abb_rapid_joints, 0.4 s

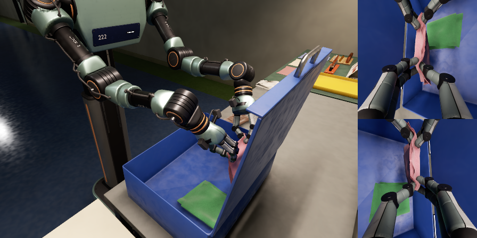R joints 41 -7 58 23 -69 -7, 725 -59 1021, 44 48 -76, 86 0 50, 0, tips 0 -6 146, 12 5 148, -12 5 147. L joints 42 -9 57 22 -69 -7, 726 47 1022, 44 -48 -76, -86 1 -51, 0, tips 0 9 146, 12 -5 146, -12 -4 147. Torso joints 852. Base. Camera 925 -527 1458, -56 64 -54, 75 66 0
T_ROB_R: MoveAbsJ [41.0,-7.5,57.7,22.7,-69.1,-6.9], vmax, fine, tool0;
T_ROB_R: g_MoveTo 0.0;
T_ROB_R: Set_thumb [0.0,-6.2,146.0];
T_ROB_R: Set_index [11.5,5.3,147.6];
T_ROB_R: Set_middle [-11.5,5.4,147.2];
T_ROB_L: MoveAbsJ [41.7,-8.7,56.6,21.5,-68.6,-6.9], vmax, fine, tool0;
T_ROB_L: g_MoveTo 0.0;
T_ROB_L: Set_thumb [0.0,8.7,146.2];
T_ROB_L: Set_index [11.5,-4.7,146.4];
T_ROB_L: Set_middle [-11.5,-3.5,147.4];
Set_torso [852.4];
Set_base [0.0,0.0,0.0];

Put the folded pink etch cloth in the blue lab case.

T_ROB_R: MoveAbsJ [46.1,-7.5,42.2,22.2,-59.2,-9.4], vmax, fine, tool0;
T_ROB_R: g_MoveTo 0.3;
T_ROB_R: Set_thumb [0.0,26.3,123.9];
T_ROB_R: Set_index [11.5,-21.0,132.1];
T_ROB_R: Set_middle [-11.5,-20.3,132.5];
T_ROB_L: MoveAbsJ [47.1,-8.6,40.3,21.4,-58.1,-9.5], vmax, fine, tool0;
T_ROB_L: Set_thumb [0.0,-23.9,125.2];
T_ROB_L: Set_index [11.5,18.1,133.4];
T_ROB_L: Set_middle [-11.5,21.6,132.2];
Set_base [-0.1,0.2,0.0];
